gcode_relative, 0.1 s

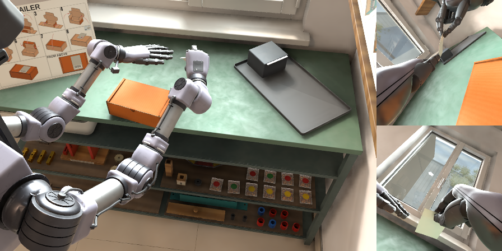R 788 -37 996, 66 55 -52, 46 25 85, 0, tips 15 42 124, 21 52 125, 5 55 124, -12 43 56, -28 40 50. L 743 116 892, 30 -23 -93, -79 49 -37, 28, tips 56 -104 74, 30 -140 101, 5 -153 103, -20 -144 98, -44 -122 85. Base. Camera -83 -651 1866, 53 38 -76, 57 -82 -2

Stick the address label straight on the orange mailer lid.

T2 G91 G1 X0.0 Y0.0 Z0.0 A0.0 B0.0 C0.0 S27.9
M100 (base) -15.6 26.4 -1.4
